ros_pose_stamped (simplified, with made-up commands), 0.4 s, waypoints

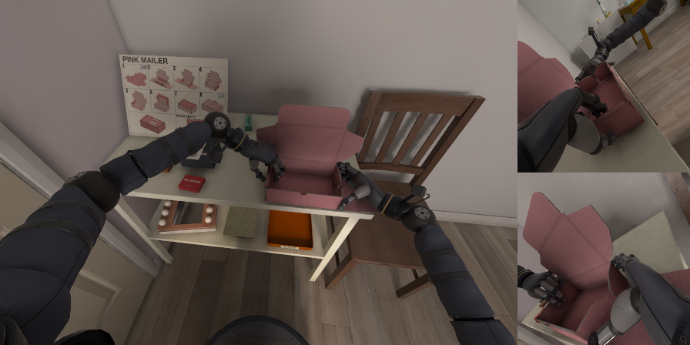R 542 -178 802, 1 98 -18, 100 0 7, 96, tips 15 -34 108, 21 128 108, 4 129 109, -12 129 106, -30 124 85. L 545 19 805, -3 -24 -97, 4 97 -24, 25, tips 15 -27 124, 24 -66 125, 6 -67 125, -10 -42 64, -22 -39 55. Base. Head 6 47. Camera 128 9 1273, 68 7 -73, 10 -99 0
right_pose: {position: {x: 0.5419, y: -0.1778, z: 0.8016}, orientation: {x: -0.527, y: -0.559, z: -0.473, w: 0.433}}
right_gripper: {position: 0.0960}
right_thumb: {thumb_x: 0.0153, thumb_y: -0.0343, thumb_z: 0.1077}
right_index: {index_x: 0.0212, index_y: 0.1283, index_z: 0.1079}
right_middle: {middle_x: 0.0039, middle_y: 0.1292, middle_z: 0.1094}
right_ring: {ring_x: -0.0123, ring_y: 0.1294, ring_z: 0.1057}
right_little: {little_x: -0.0302, little_y: 0.1238, little_z: 0.0850}
left_pose: {position: {x: 0.5449, y: 0.0193, z: 0.8050}, orientation: {x: -0.023, y: -0.993, z: 0.119, w: 0.011}}
left_gripper: {position: 0.0247}
left_thumb: {thumb_x: 0.0148, thumb_y: -0.0268, thumb_z: 0.1244}
left_index: {index_x: 0.0236, index_y: -0.0664, index_z: 0.1249}
left_middle: {middle_x: 0.0060, middle_y: -0.0666, middle_z: 0.1252}
left_ring: {ring_x: -0.0104, ring_y: -0.0420, ring_z: 0.0635}
left_little: {little_x: -0.0216, little_y: -0.0388, little_z: 0.0555}
base: {forward: 0.0000, left: 0.0000, turn_left: 0.000}
head: {pan: 0.103, tilt: 0.820}

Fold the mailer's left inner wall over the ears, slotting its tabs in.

right_pose: {position: {x: 0.5422, y: -0.1778, z: 0.7966}, orientation: {x: -0.524, y: -0.551, z: -0.475, w: 0.443}}
right_thumb: {thumb_x: 0.0154, thumb_y: -0.0343, thumb_z: 0.1079}
right_index: {index_x: 0.0212, index_y: 0.1289, index_z: 0.1078}
right_middle: {middle_x: 0.0039, middle_y: 0.1287, middle_z: 0.1098}
right_ring: {ring_x: -0.0120, ring_y: 0.1299, ring_z: 0.1052}
right_little: {little_x: -0.0319, little_y: 0.1239, little_z: 0.0845}
left_pose: {position: {x: 0.5455, y: 0.0208, z: 0.8058}, orientation: {x: -0.024, y: -0.979, z: 0.203, w: 0.013}}
left_gripper: {position: 0.0268}
left_thumb: {thumb_x: 0.0149, thumb_y: -0.0262, thumb_z: 0.1245}
left_index: {index_x: 0.0235, index_y: -0.0668, index_z: 0.1249}
left_middle: {middle_x: 0.0060, middle_y: -0.0669, middle_z: 0.1253}
left_ring: {ring_x: -0.0104, ring_y: -0.0408, ring_z: 0.0657}
left_little: {little_x: -0.0207, little_y: -0.0391, little_z: 0.0594}
head: {pan: 0.102, tilt: 0.820}
